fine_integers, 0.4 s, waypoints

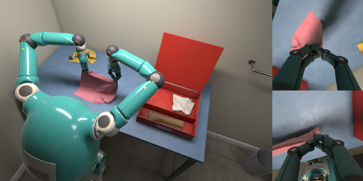R 424 -107 190, -1 -4 -100, -25 -97 4, 0, tips 0 -4 143, 12 0 145, -12 -1 144. L 423 113 192, -3 -2 -100, 82 57 -3, 0, tips 0 7 145, 12 -4 147, -12 3 144. Base. Camera -246 -440 1053, 59 16 -79, 35 -94 7
42448,-10722,19049,30764,-3955,-41,0,0,-435,14318,1151,-20,14532,-1152,-55,14444,42329,11299,19212,-14414,-27741,493,0,0,656,14480,1152,-439,14697,-1151,291,14414,0,0,0

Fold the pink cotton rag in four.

47019,-10664,14733,30786,-3853,-22,0,0,573,13809,1152,-857,14069,-1151,-811,14047,46913,11305,14914,-14417,-27793,474,0,0,-685,13726,1152,854,14024,-1151,943,14053,1,-12,-1
